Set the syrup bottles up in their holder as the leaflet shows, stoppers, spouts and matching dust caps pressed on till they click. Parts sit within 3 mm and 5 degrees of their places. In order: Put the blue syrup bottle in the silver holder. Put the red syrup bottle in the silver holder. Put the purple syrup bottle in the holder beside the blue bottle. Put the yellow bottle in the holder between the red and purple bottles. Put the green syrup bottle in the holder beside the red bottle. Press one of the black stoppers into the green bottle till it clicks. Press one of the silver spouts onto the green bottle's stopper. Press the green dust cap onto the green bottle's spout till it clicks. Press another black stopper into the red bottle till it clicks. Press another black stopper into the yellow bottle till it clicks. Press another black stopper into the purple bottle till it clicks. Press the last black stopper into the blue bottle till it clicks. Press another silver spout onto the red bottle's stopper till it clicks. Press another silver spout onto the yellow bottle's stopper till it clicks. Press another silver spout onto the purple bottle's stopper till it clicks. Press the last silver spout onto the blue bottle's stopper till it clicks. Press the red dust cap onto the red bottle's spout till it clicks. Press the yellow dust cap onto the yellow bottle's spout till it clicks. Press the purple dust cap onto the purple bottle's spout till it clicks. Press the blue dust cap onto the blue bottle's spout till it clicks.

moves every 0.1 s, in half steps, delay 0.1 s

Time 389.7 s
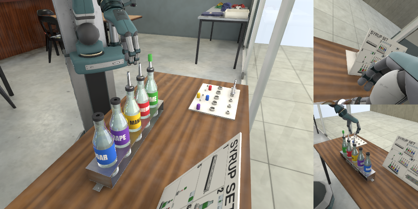C532 R477549392500600500550500413023t515528624i524566625m506566625e417475490

R601516532500480500500
R604538537500480500500
R602542543500480500500
R599544548500480500500
R595546553500480497500
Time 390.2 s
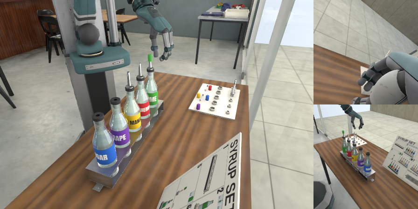C532 R501552401499600500565501424023t516528624i524566625m507566625e425478486

R594548557500480497500
R592546561501480498500
R589546561501482498500
R587546564501482498500
R587546567500482500500
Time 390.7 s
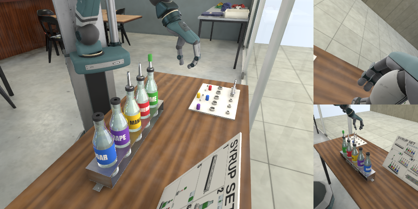C532 R525563414499600500577501436023t516528624i524566625m507565625e436482484

R587544567498480499500
R584546568498482499500
R584544568501484498500
R583546569501484498500
R584546568500484500500
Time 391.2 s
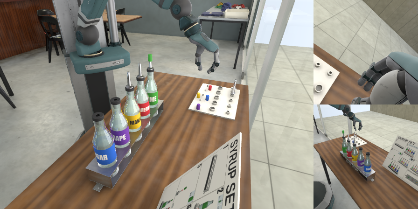C532 R546575431499600500586501449023t516528624i524566625m507565625e450489484

R584544568498484499500
R584544568500484497500
R583546569500484497500
R584546568500486500500
R583546566500486500500
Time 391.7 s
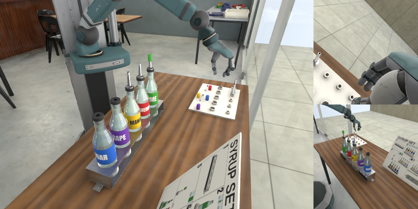C532 R568587447500600500593500463023t516528624i524566625m507565625e464500486

R581546565500486497500
R580548564500488497500
R575548560501488498500
R560546550500490500500
R544536535500494497500
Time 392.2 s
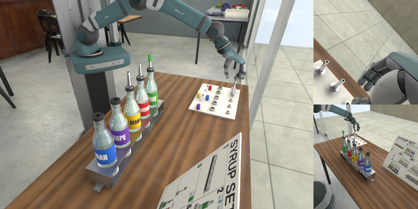C532 R589599464499600500596501474023t516528624i524566625m507565625e479519489

R521520518500498497500
R507508508
hold
R500500500
R500502500
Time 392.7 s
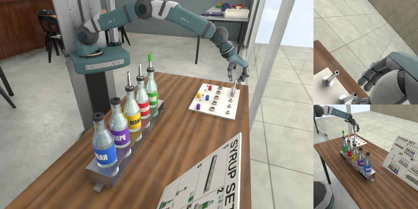C532 R594604468500600500597500477023t516528624i524566625m507565625e483526491

R501518498t500505499i500498500m500497499
R501536498t500501500i500501500m500499500
R501550498t500507498i499497499m500497499
R500552500t500498500i500501500m500501500
R498544499t500504499i500497499m500498499
